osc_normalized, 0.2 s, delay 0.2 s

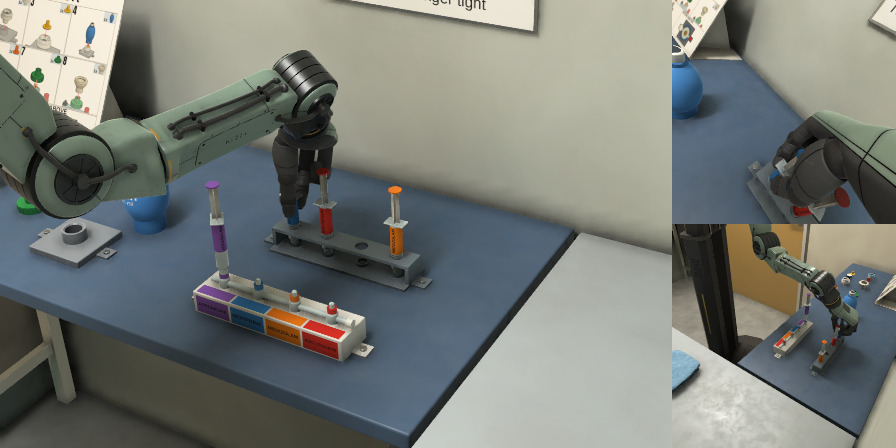R 613 -264 82, -7 13 -99, 99 8 -6, 10, tips 20 40 149, 31 68 150, 9 69 150, -13 48 79. Base. Camera -734 -680 903, 82 21 -52, 22 -97 -5

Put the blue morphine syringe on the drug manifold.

[0.003, -0.002, 0.016, 0.000, 0.000, 0.000, 1.00, 0.000, 0.000, 0.000, 0.002, -0.008, -0.003, 0.000, 0.000, 0.000, 0.000, 0.000, -0.011, 0.000, 0.000, 0.000]
